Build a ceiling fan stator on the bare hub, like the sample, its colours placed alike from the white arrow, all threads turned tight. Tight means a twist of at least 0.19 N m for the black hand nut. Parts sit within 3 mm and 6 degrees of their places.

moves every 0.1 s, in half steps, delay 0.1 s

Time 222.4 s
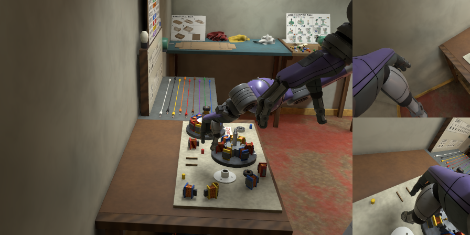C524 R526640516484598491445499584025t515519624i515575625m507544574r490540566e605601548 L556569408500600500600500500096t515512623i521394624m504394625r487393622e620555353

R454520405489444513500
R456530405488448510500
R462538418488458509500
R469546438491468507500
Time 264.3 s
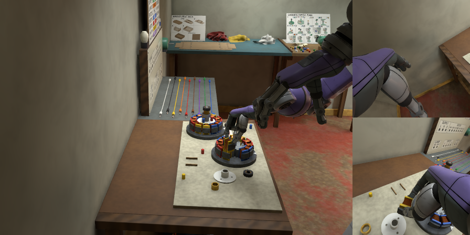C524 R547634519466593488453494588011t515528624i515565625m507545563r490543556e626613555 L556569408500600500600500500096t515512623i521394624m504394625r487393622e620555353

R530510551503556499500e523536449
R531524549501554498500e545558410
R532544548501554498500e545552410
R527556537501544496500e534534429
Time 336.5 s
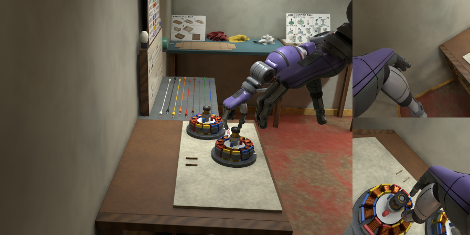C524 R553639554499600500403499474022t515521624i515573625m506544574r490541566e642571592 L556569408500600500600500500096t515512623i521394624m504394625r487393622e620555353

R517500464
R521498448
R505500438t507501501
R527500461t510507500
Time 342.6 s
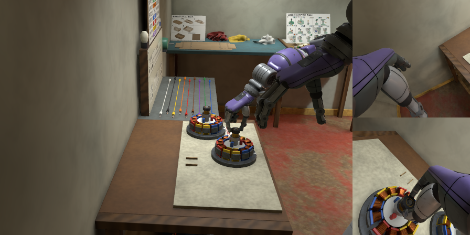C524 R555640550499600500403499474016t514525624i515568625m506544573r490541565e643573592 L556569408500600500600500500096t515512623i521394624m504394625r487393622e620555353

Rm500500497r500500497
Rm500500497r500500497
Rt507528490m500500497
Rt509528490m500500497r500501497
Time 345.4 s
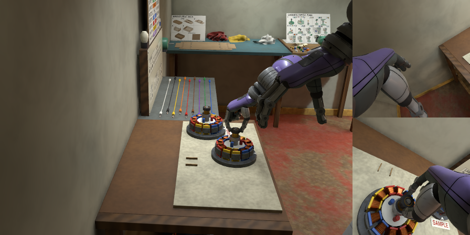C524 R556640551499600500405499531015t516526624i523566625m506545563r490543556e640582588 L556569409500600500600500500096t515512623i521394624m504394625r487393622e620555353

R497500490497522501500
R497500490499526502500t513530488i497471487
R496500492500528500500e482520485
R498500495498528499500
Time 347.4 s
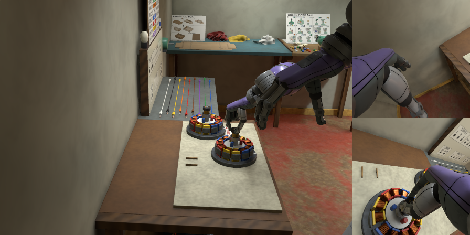C524 R554640549498600500425499566007t526533623i516565625m506545563r490543556e633592580 L556569408500600500600500500096t515512623i521394624m504394625r487393622e620555353

R511500510503520499500
R511500510503518499500
R511502510503518499500t496523491i505474490
R511502510503520497500
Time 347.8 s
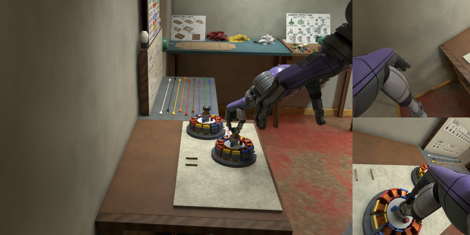C524 R554640548498600499435500576008t522531623i515565625m506545563r490543556e631595577 L556569408500600500600500500096t515512623i521394624m504394625r487393622e620555353

R513500511503520497500
R509502510501518498500
R507502509501516498500
R509500510503510499500
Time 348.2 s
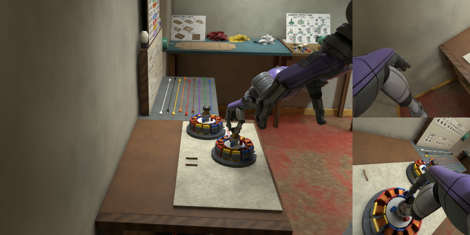C524 R554640549498600499445500584007t524532623i521564625m506545563r490543556e629597575 L556569408500600500600500500096t515512623i521394624m504394625r487393622e620555353

hold
hold
R504500501500500500500
hold
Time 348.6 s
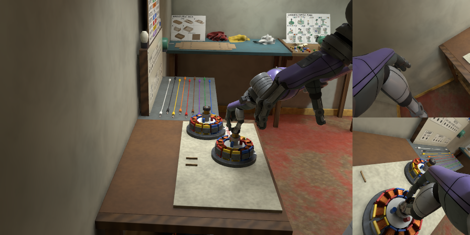C524 R554640549498600499448499586006t524533623i521563625m506545563r490543556e629598574 L556569408500600500600500500096t515512623i521394624m504394625r487393622e620555353

Rt496521492i499474489
R507498505
R509500505t497515494i499479491
R514502509t499504499i500494498
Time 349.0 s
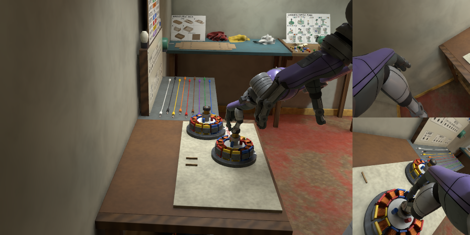C524 R553640548497600499448499586000t524537622i519561625m506545563r490543556e628598573 L556569408500600500600500500096t515512623i521394624m504394625r487393622e620555353

R517502511501502496500t500498500i502501500
R516502510t499498500i502502500
Rt497497500i501501500
Rt496497500i501500499
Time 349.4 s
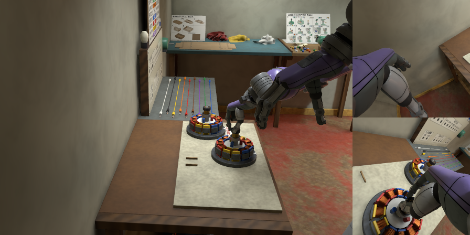C524 R554640549498600499448499586005t528535622i521565626m506545563r490543556e629598574 L556569408500600500600500500096t515512623i521394624m504394625r487393622e620555353

Rt494492501i500504500m500500502r500499502
Rt491489502i499507500m500499505r500499505
Rt489488502i495509500m500500506r500497506
Rt487491501i494506500m500500506r500498506
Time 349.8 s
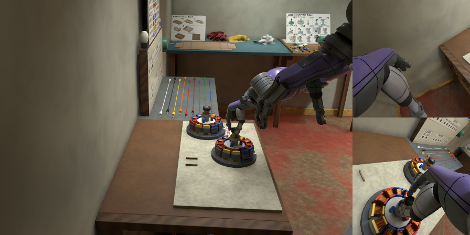C524 R555640549499600500449500586013t526528623i522568625m506545564r490542557e629598574 L556569408500600500600500500096t515512623i521394624m504394625r487393622e620555353

R500500500500492500500t493497500i496501500m500500506r500499505
R500500500500456500500t499501500i498498500
R500500500500416500500
R501500503500398500500m500500501r500500501
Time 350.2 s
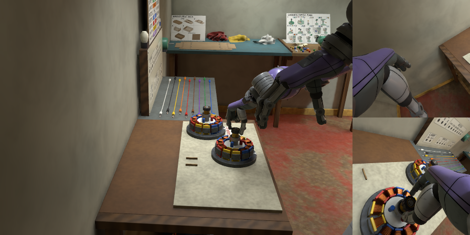C524 R555640550499600500443500582025t513519624i516575625m506544572r490540564e632596577 L556569408500600500600500500096t515512623i521394624m504394625r487393622e620555353

R502500501500394500500e548410562
R501498498500394500500
R501498504497398501500
R501496528497436503500
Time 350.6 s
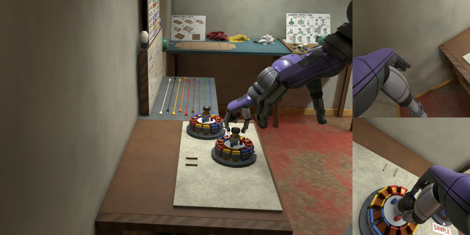C524 R556640550500600501401500512023t515520624i516573625m506544574r490540566e641579589 L556569408500600500600500500096t515512623i521394624m504394625r487393622e620555353

R496496547
R478500532
R464500504e478518490
R487498476500500500500e486512493
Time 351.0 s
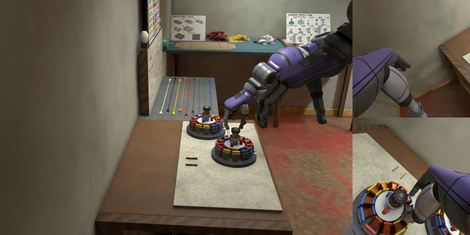C524 R554640556499600500401499484023t515520624i516573625m506544574r490540566e643572592 L557569408500600500600500500096t515512623i521394624m504394625r487393622e620555353

R517498459e501506498
R513502447e494518494
R501500445t502502500
R530498470
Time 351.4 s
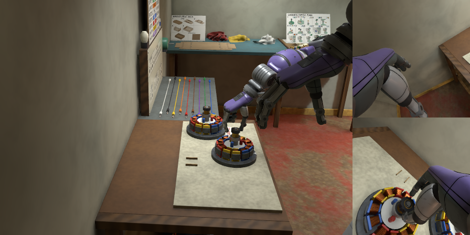C524 R554640549499600500401499484026t513517624i516573625m506544574r490540566e641575590 L556569409500600500600500500096t515512623i521394624m504394625r487393622e620555353

R565502502t501505500
R542500530t500501500
R499498544
R488502562i499494499
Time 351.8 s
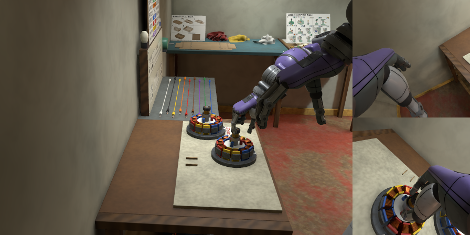C524 R561640546498600500401498483024t515522624i517578626m506544574r490540566e645570593 L556569408500600500600500500096t515512623i521394624m504394625r487393622e620555353

R499502572i496492499
R493504544i496485499
R473500505i499488499
R470498489i500499500
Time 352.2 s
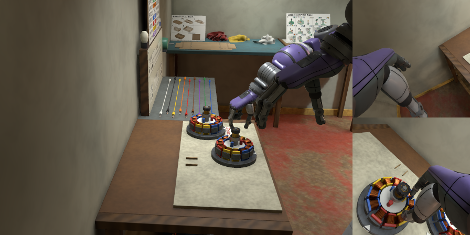C524 R560640557499600500401499483022t515521624i515573625m506544574r490540566e646566594 L556569409500600500600500500096t515512623i521394624m504394625r487393622e620555353

Ri500502500
hold
Ri500502500
hold
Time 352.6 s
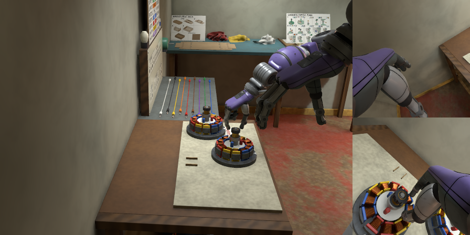C524 R556640556499600500401499484021t515521624i515572625m506544574r490540566e644570593 L556569408500600500600500500096t515512623i521394624m504394625r487393622e620555353

hold
R498500476t500505500i500495500
R497498456i500495500
R497498467t500505500i500495500
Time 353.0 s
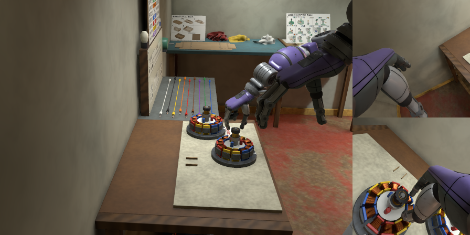C524 R556640555499600500401499484022t515521624i515573625m506544574r490540566e644571592 L556569408500600500600500500096t515512623i521394624m504394625r487393622e620555353

Rt500501500i500499500
Rt502511498i502490498m500500499r500500499
Rt503522494i503479494m500500497r500500497
Rt504531489i504472489
Rm500500497r500500497
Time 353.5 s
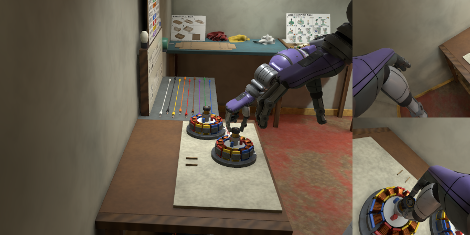C524 R555640550499600500401499484016t515525624i516568625m506544573r490540565e643573591 L556569408500600500600500500096t515512623i521394624m504394625r487393622e620555353

Rt504531488i505472489m500500497r500500497
Rt504531489m500500497
Rt504530489m500500497r500501497
hold
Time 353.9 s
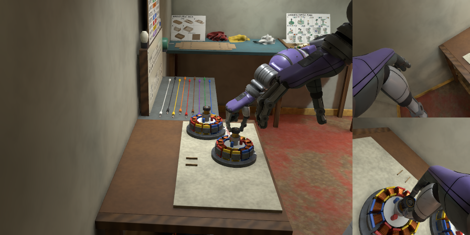C524 R555640550499600500401499484015t515526624i515567625m507544568r490540561e643573591 L556569408500600500600500500096t515512623i521394624m504394625r487393622e620555353

Rt504531489m500500497r500501497
hold
Rm500500497r500501498
R501500498500510500500
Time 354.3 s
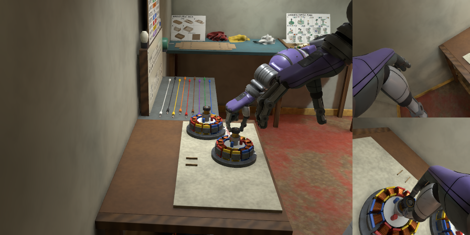C524 R555640550499600500401499484015t515526624i515567625m507544565r490542558e643573591 L556569408500600500600500500096t515512623i521394624m504394625r487393622e620555353

R501500498500522500500
R500500500499526502500m500501499r500501499
R500500500500528500500
R500500500500528500500
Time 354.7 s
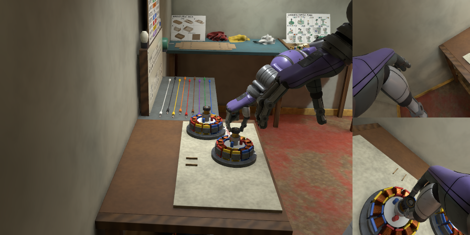C524 R556640550498600500400498499015t512526624i516567625m507545563r490543556e642575591 L556569408500600500600500500096t515512623i521394624m504394625r487393622e620555353

R500500500500526500500t509530489
R499500502500526500500
R499500502500526500500t513530489
R499500502500520500500
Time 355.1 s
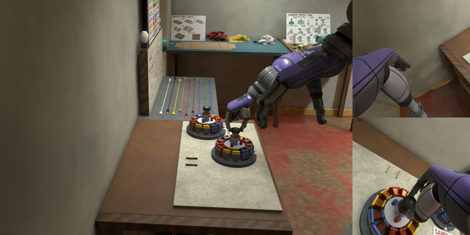C524 R555640549498600500402498518014t508527624i517567625m507545563r490543556e641579589 L556569408500600500600500500096t515512623i521394624m504394625r487393622e620555353

R500500500500514500500t515531489
R500500500500500500500
Rt517531489
hold
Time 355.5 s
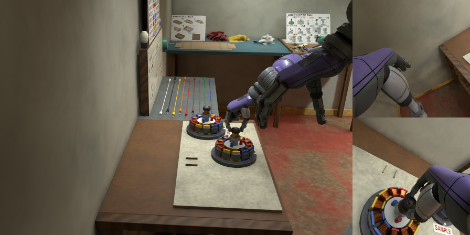C524 R555640549498600499403498523014t507527624i517567625m507545563r490543556e641580588 L556569408500600500600500500096t515512623i521394624m504394625r487393622e620555353

Rt518531488i502473490
hold
Rt514529491i503476492
Rt505513497i502489497
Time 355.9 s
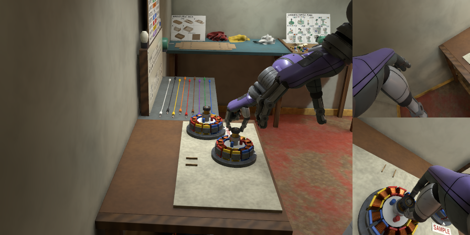C524 R556640551498600500403498523014t512527624i515567625m507545563r490543556e641580589 L556569409500600500600500500096t515512623i521394624m504394625r487393622e620555353

R499502491t496499500i502500500
R498502493t496499500i501501500
Rt497498500i501502500
R499498496t500498500i501502500
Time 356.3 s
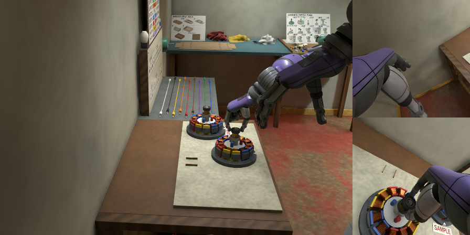C524 R555640550498600500403498523017t508524624i516569625m507545563r490543556e641580589 L556569408500600500600500500096t515512623i521394624m504394625r487393622e620555353

R501496498t501496499i501503500
R500488500t504490500i500510500m500499505r500498504
R500476500t505492500i499509500m500499506r500499505
R508458496t505495500i499505500m500500506r500499505
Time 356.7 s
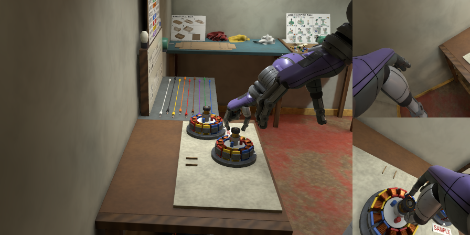C524 R555638549498600499403498523027t510518624i516576625m507544565r490542558e641580589 L556569408500600500600500500096t515512623i521394624m504394625r487393622e620555353

R521444495t504499500m500500506r500499506
R536430488m500499505
R550424484r500499504
R553426483m499500502
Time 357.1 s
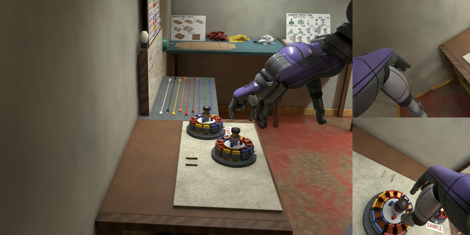C524 R561625547498600499403498523031t514515624i515578625m507543573r490541565e643573592 L556569408500600500600500500096t515512623i521394624m504394625r487393622e620555353

R548440485
R538454488m500500501
R526468492
R515482495
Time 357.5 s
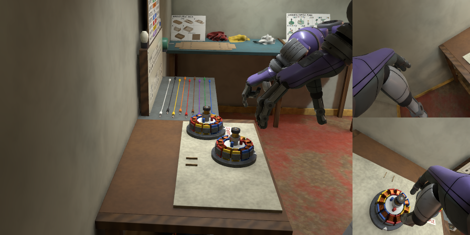C524 R571613545498600500403498523031t515515624i515578625m506543574r490540566e647560595 L556569408500600500600500500096t515512623i521394624m504394625r487393622e620555353

hold
R500498500
hold
R500500500
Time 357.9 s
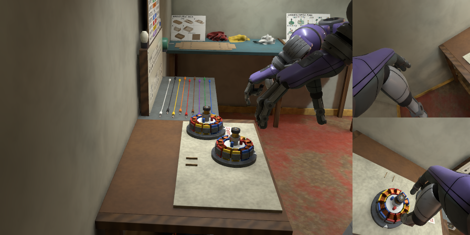C524 R572611544498600499403498523031t515515624i515578625m506543575r490540566e648558595 L556569408500600500600500500096t515512623i521394624m504394625r487393622e620555353

hold
hold
hold
hold
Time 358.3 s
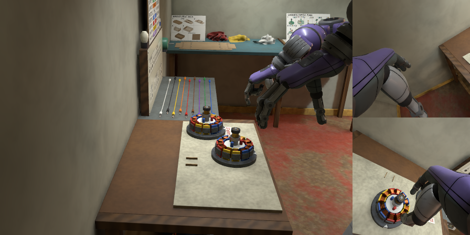C524 R572611544498600499403498523031t515515624i515578625m506543575r490540566e648558595 L556569408500600500600500500096t515512623i521394624m504394625r487393622e620555353

hold
hold
hold
hold
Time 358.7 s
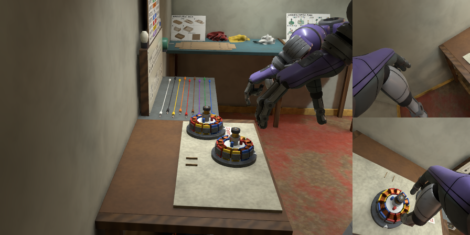C524 R572611544498600499403498523031t515515624i515578625m506543575r490540566e648558595 L556569408500600500600500500096t515512623i521394624m504394625r487393622e620555353

done
